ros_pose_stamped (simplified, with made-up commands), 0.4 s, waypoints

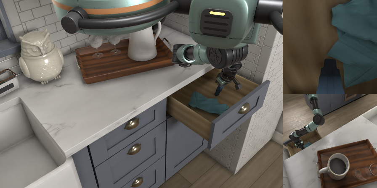R 474 41 766, 17 23 -96, -79 61 0, 0. Camera -714 -56 1695, 71 33 -63, 39 -92 -4
pose: {position: {x: 0.4744, y: 0.0409, z: 0.7664}, orientation: {x: -0.436, y: 0.888, z: 0.065, w: 0.129}}
gripper: {position: 0.0000}

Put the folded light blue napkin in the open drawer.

pose: {position: {x: 0.4783, y: 0.0457, z: 0.7402}, orientation: {x: -0.405, y: 0.898, z: 0.071, w: 0.156}}
